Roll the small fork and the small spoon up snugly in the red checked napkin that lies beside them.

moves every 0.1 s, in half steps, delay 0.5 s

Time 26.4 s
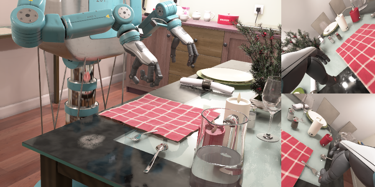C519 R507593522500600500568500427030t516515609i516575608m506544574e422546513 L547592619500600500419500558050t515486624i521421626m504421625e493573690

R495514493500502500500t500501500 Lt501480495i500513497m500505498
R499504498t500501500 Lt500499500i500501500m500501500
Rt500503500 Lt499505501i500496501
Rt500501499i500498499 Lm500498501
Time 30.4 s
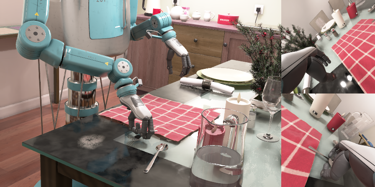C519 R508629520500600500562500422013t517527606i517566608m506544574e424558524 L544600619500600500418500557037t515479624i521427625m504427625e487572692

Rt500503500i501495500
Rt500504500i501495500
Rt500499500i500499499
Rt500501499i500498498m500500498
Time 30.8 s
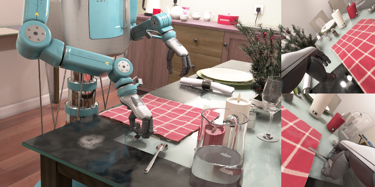C519 R508629519499600500562501422005t518532606i518560608m506544574e424558524 L544600619500600500418500557037t515479624i521427625m504427625e487572692

Rt500503498i500497497m500500497
Rt500504498m500500497
Ri501496498m500500497
Rm500500497
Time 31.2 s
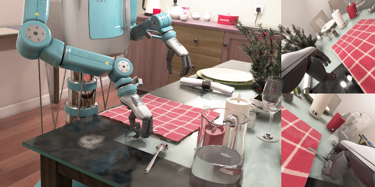C519 R508629520500600500562500422002t518533607i519556609m506544574e424558524 L544600619500600500418500557037t515479624i521427625m504427625e487572692

Rm500500497
Ri500496499m500500497
Rm500500497
hold
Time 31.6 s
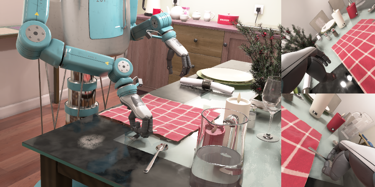C519 R508629520499600500562501422001t518534606i519556607m507544571e424558524 L544600619500600500418500557037t515479624i521427625m504427625e487572692

hold
hold
hold
R500486500
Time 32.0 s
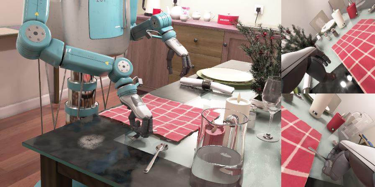C519 R508629520500600500562500422000t518535606i519556608m507544567e424558524 L544600619500600500418500557037t515479624i521427625m504427625e487572692

R500470500
R501454502t500503499i501496498
R501446508
R502450525
R503462542500496500500m500501499
R502478566500492500500t500502499i500498499m500501500
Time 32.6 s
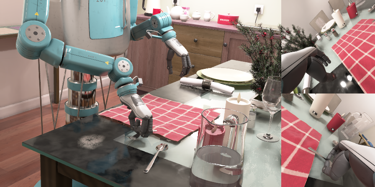C519 R508627520499600500562501422000t518535606i519555608m507544566e424557523 L544600619500600500418500557037t515479624i521427625m504427625e487572692

R503492584500490500500m500500501e515516520
R503498594500490500500e521520528
R503498594500490500500m500499502e523524534
R503498594501490502500e523526538
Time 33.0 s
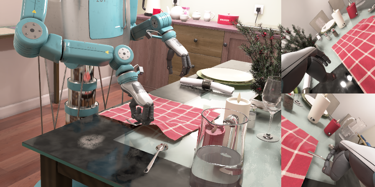C519 R509617523500600500562500422000t518535606i519554608m507544566e423556522 L544600619500600500418500557037t515479624i521427625m504427625e487572692

R503498594501490502500e525524539
R504498596500490500500e527524543
R503498594500490500500e526522545
R502498592500490500500e525520548
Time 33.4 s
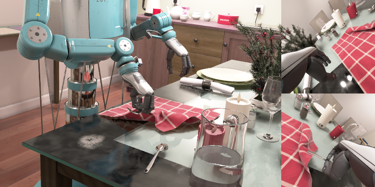C519 R509615541500600500568500427000t518535606i519554608m507544567e427560528 L544600619500600500418500557037t515479624i521427625m504427625e487572692

R503502588500490500500e525518548
R501514574500492500500e520516542
R501526554500494500500
R502534530
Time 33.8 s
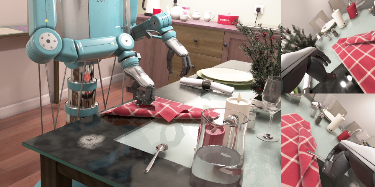C519 R510615561499600500573500432000t518535606i519554608m507543568e432565537 L544600619500600500418500557037t515479624i521427625m504427625e487572692

R501534513
R499522503
hold
R500500500
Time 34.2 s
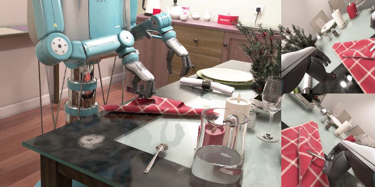C519 R510616576499600500577500436000t518535606i519554608m507543568e436568544 L544600619500600500418500557037t515479624i521427625m504427625e487572692

hold
hold
hold
hold
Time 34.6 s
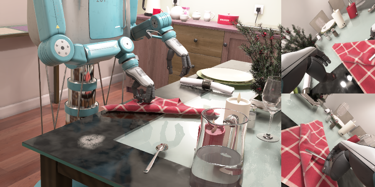C519 R510622580499600500578500437000t518535606i519554608m507543568e436570547 L544600619500600500418500557037t515479624i521427625m504427625e487572692

R501500487500502500500
R500500470
R500502454500504500500
R501502445500506500500
R502502443500506500500
R501502441500506500500e490486467
R501504441500506500500e490484467
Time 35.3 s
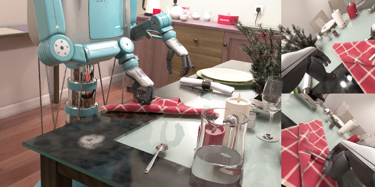C519 R510622578499600500577500437000t518535606i519554608m507543568e435569546 L544600619500600500418500557037t515479624i521427625m504427625e487572692

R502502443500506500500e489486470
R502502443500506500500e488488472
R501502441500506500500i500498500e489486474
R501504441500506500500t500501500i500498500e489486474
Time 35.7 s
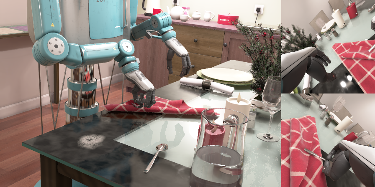C519 R511622567499600500575500434000t518535606i519554608m507543568e433568541 L544600619500600500418500557037t515479624i521427625m504427625e487572692

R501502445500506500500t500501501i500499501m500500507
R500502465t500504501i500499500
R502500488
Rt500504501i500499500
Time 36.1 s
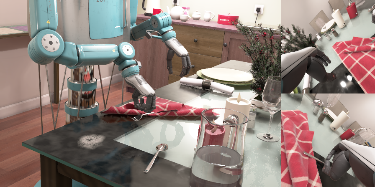C519 R511623553499600500572500430000t518536605i519552607m507543568e430564534 L544600619500600500418500557037t515479624i521427625m504427625e487572692

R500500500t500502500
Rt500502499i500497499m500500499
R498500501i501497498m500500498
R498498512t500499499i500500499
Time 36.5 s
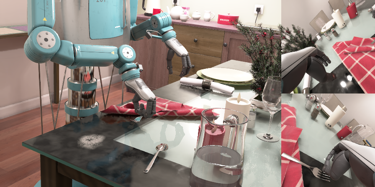C519 R511623546499600500570501428000t518538606i519552608m507543573e429562531 L544600619500600500418500557037t515479624i521427625m504427625e487572692

R498498525500498500500t500494500i499507500m499500500
R497496538500496500500t500490500i498512500m499500502
R495496545500496500500t500491501i499512500
R494500548500496500500t500494500
R494506542499496498500
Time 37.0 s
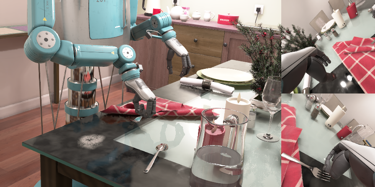C519 R511623547499600500570500428000t518540606i519551608m507543573e429563531 L544600619500600500418500557037t515479624i521427625m504427625e487572692

R497514529
R498524516500498500500
R501528506
R499526503
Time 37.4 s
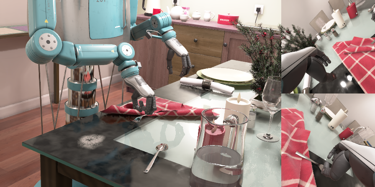C519 R510623555499600500572500430009t518530607i518564608m506543574e430565535 L544600619500600500418500557037t515479624i521427625m504427625e487572692

R500518500
hold
hold
Rt500502500i500498500
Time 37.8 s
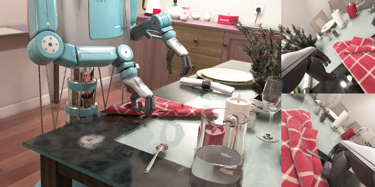C519 R510626560500600500573500431010t518529606i518565608m506543575e430566537 L544600619500600500418500557037t515479624i521427625m504427625e487572692

Rt500505500i500495500
hold
Ri500495500
Ri500495500
Rt500501500i501495500
Rt500502500i501495500
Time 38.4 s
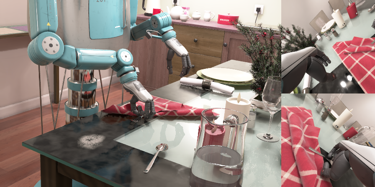C519 R510629560500600500573500431009t518530606i518564608m506543575e430567539 L544600619500600500418500557037t515479624i521427625m504427625e487572692

Rt500503500i501494499
Rt500503500i500495499
Rt500503500i500497499
Rt500501499m500500499
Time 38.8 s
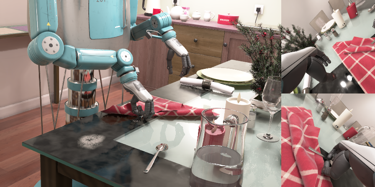C519 R510629560500600500573500431002t517534606i518558608m506543574e430567539 L544600619500600500418500557037t515479624i521427625m504427625e487572692

Rt501503498i501495498m500500497
Rt501505497i501494497
Rm500500497
Ri501495497m500500497
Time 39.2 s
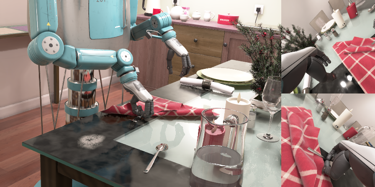C519 R510629560500600500573500431000t517537607i519554608m506543574e430567539 L544600619500600500418500557037t515479624i521427625m504427625e487572692

Rt501503498i501496498m500500497
Rm500500497
hold
Rt500504499m500501498
hold
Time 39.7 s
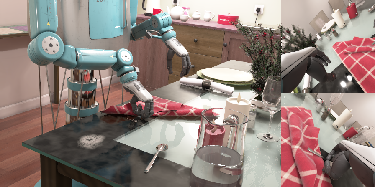C519 R510629560500600500573500431000t518537606i519552608m506543570e430567539 L544600619500600500418500557037t515479624i521427625m504427625e487572692

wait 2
R501492491
R501484482e500490480
R505484470
R505490461
R506494454
R507496451
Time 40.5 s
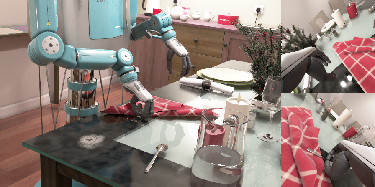C519 R510629560500600500573500431000t518537606i520552608m506544567e430567538 L544600619500600500418500557037t515479624i521427625m504427625e487572692

R507498449
R507498449
R504500448
R502500449
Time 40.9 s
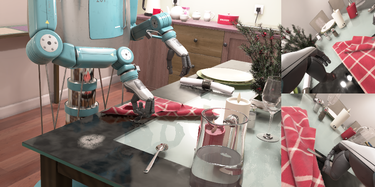C519 R510626554500600500573500431000t517537606i520551608m506544567e430565534 L544600619500600500418500557037t515479624i521427625m504427625e487572692

R501500452
R500502454e495482478
R497502453
R496502454
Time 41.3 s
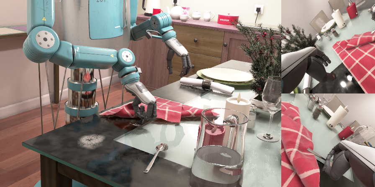C519 R512626543500600500573500431000t517537606i520551608m506544567e428562530 L544600619500600500418500557037t515479624i521427625m504427625e487572692

R494502455
R495502457
R495502459
R496502465
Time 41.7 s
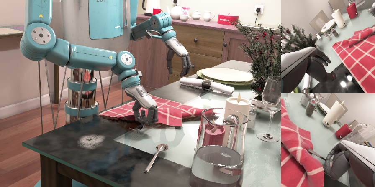C519 R512626533500600500573500431000t517537606i520551608m506544567e427559525 L544600619500600500418500557037t515479624i521427625m504427625e487572692

R498500479
hold
hold
hold
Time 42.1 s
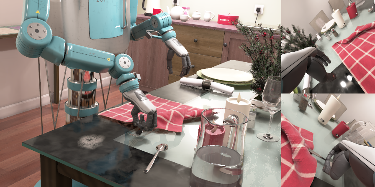C519 R511627523500600500573500431000t517537606i520551608m506544567e425556522 L544600619500600500418500557037t515479624i521427625m504427625e487572692

hold
L500506485t500497500
L499512468498500501500t501492499i500503500m500502500
L497518442496500502500t500497500i500501500m500501500e528510469
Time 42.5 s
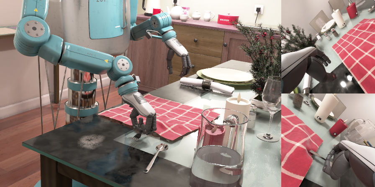C519 R510627519500600500573500431000t517537606i520551608m506544567e424554520 L544600619500600500418500557037t515479624i521427625m504427625e487572692

L497526423497500503500t501494499i500504500m500502500e549510462
L498532409497500503500t500503500i500501500e564506455
L497534401494500502500e560504446
L497534401494500502500i500499500e558500443
L496534399493500503500e563496438
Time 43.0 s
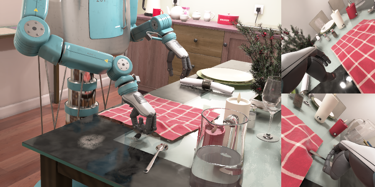C519 R510627519500600500573500431000t517537606i520551608m506544567e424554520 L544601615499600499418500557032t515475624i521428625m504428625e488573690

L496534399493500503500e566488435
L498534403495500504500e560484431
L497530416495500504500e535486435
L497526432494500502500
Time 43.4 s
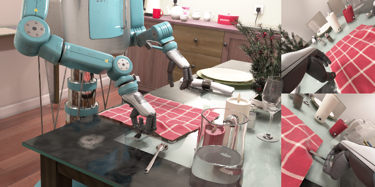C519 R510627519500600500573500431000t517537606i520551608m506544567e424555520 L543609592497600497418500557032t515476624i521429625m504429625e502574677

L497522451496500502500
L497522467
L496526476498500501500
L496528480
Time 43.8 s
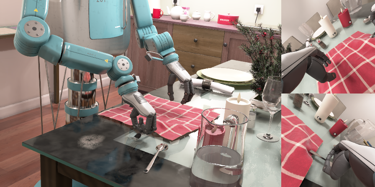C519 R510627519500600500573500431000t517537606i520551608m506544567e424555520 L542616572495600494418500557033t515477624i521429625m504429625e514572662

L495528487
L494524492
L496516495
hold
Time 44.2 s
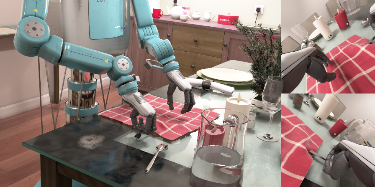C519 R510627519500600500573500431000t517537606i520551608m506544567e424555520 L542621564494600492418500557033t515477624i521429625m504429625e513571655

hold
Lt500501500m500498501
R499500498
R496500495 Lt500501501m500497502
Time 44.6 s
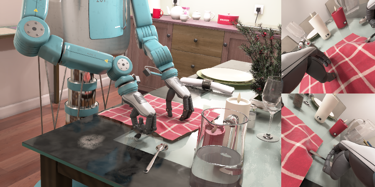C519 R510627519500600500573500431000t517537606i520551608m506544567e424555520 L541626562494599492418500557033t515477624i521429625m504430624e511571652

R494500492
R494500492
R494500492
R493500490 Lm500497502
R493500488 Lt500501500m500496502
R493500490
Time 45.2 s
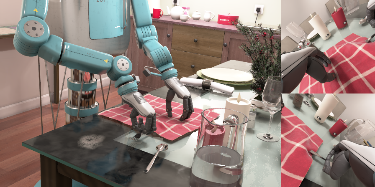C519 R510627518500600500573500431000t517537606i520551608m506544567e424554520 L541626562495599491418501557033t515477624i521429625m504430624e511570652

R493500490
R493500490
R493500490 Lm500495501
R493500490
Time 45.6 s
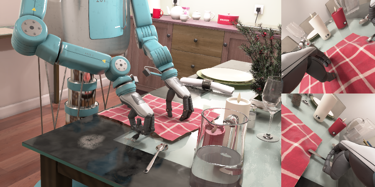C519 R508627516500600500573500431000t517537606i520551608m506544567e422554519 L541625562495599491418501557033t515478625i521429625m504430625e511570652

R493502490 Lt500500499
R495502493 Lm499495502
hold
hold
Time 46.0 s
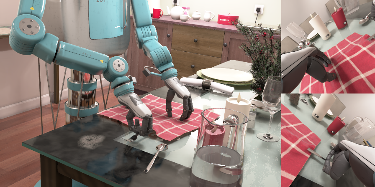C519 R507627514500600500573500431000t518537606i520551608m506544567e421553518 L541625562495599491418501557034t515478625i521429625m504430625e511571652

R499500498
hold
L502508504m500496502
L502510504
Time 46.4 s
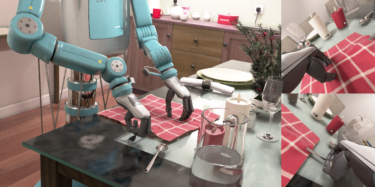C519 R506627513500600500573500431000t518537606i520551608m506544567e420552518 L541625561495599491418501557034t515478624i521429625m504429625e511571652

R498500496 L502514504
R496500491 L500516504
R493500488 Lt500501500m500496502
R493500488e496490491 Lt500497500i500502500m500499501
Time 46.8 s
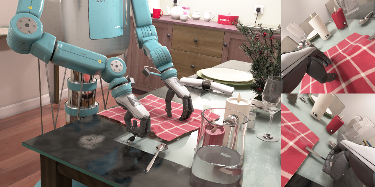C519 R506627513500600500573500431000t518537606i520551608m506544567e420552518 L541625561495599491418501557034t515478624i521429625m504429625e511571652

R490500487 Lt500493499i500505499m500501500
R490500482 Lt500490499i500507499m500503500
R488500483 Lt500493499i500505499
R490500482 Lt500498500i500501500
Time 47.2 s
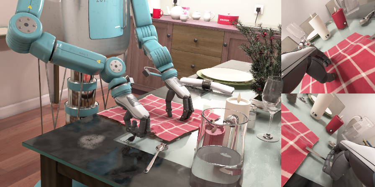C519 R505627512500600500573500431000t518537606i520551608m506544567e420552518 L541626561495599491418502557034t515478624i521429625m504430625e511570652

R491500484
R488500483 Lt499503501
R488500481
R491500484 Lt498504501i500499501
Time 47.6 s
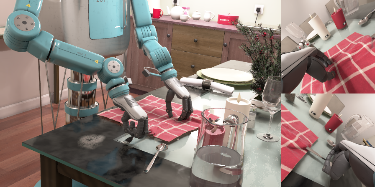C519 R503627509500600500573500431000t518537606i520551608m506544567e418550516 L540626561495599490418501558020t516470623i521435624m505433623e511570652

R492500486 Lt497504501
hold
hold
hold
